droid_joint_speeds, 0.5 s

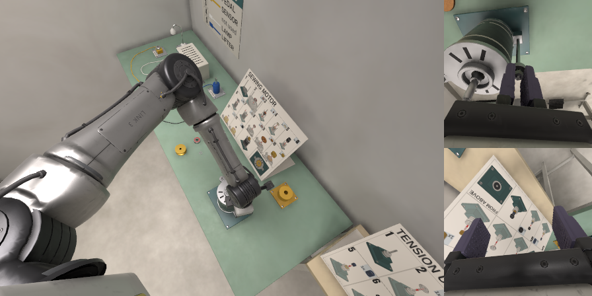R joints -22 46 25 118 52 -94 138, 326 -511 1108, 18 1 -98, -71 69 -13, 94. L joints 82 26 -132 112 61 -52 -113, 371 129 1003, 0 0 -100, -52 -85 0, 12. Torso joints 599. Base. Head 45 61. Camera 206 47 1731, 34 34 -88, 71 -71 0

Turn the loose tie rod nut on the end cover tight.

[0.00, 0.00, 0.00, 0.00, 0.00, 0.00, 0.00, 0.00, 0.00, 0.00, 0.00, 0.00, 0.00, 0.00, 0.00, 0.71, 0.000, 0.000, 0.000, 0.000, 0.00, 0.00]
